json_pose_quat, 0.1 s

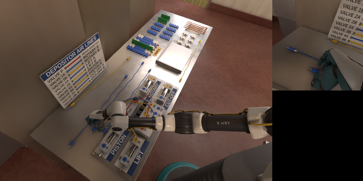R 602 -489 868, 29 28 -91, 70 -72 0, 11, tips 18 29 106, 17 66 108, 6 44 74, -10 40 66, -21 39 60. Base. Camera 514 -133 1688, -21 -55 -81, -96 26 7
{"arm": {"position": [0.602, -0.489, 0.868], "rotation": [0.078, -0.907, -0.367, -0.193], "gripper": 0.011, "thumb": [0.018, 0.029, 0.106], "index": [0.017, 0.066, 0.108], "middle": [0.006, 0.044, 0.074], "ring": [-0.010, 0.040, 0.066], "little": [-0.021, 0.039, 0.060]}, "base": [0.000, 0.000, 0.000]}

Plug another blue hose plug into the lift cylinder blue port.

{"arm": {"position": [0.616, -0.476, 0.853], "rotation": [0.077, -0.907, -0.367, -0.192], "gripper": 0.012, "thumb": [0.018, 0.028, 0.106]}}
